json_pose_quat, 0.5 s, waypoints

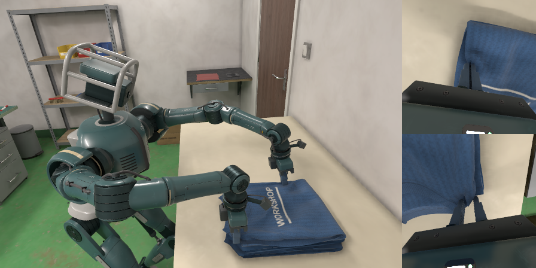R 535 -136 856, 1 0 -100, 39 -92 1, 21. L 656 153 875, 17 8 -98, 38 -92 -1, 2. Base. Camera 654 -660 1467, -33 83 -44, 94 35 -6
{"right": {"position": [0.535, -0.136, 0.856], "rotation": [0.003, 0.980, 0.201, 0.006], "gripper": 0.021}, "left": {"position": [0.656, 0.153, 0.875], "rotation": [0.022, -0.977, -0.194, -0.089], "gripper": 0.002}, "base": [0.000, 0.000, 0.000]}

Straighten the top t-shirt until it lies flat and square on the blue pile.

{"right": {"position": [0.535, -0.136, 0.855], "rotation": [0.003, 0.980, 0.201, 0.004], "gripper": 0.017}, "left": {"position": [0.657, 0.153, 0.875], "gripper": 0.001}}
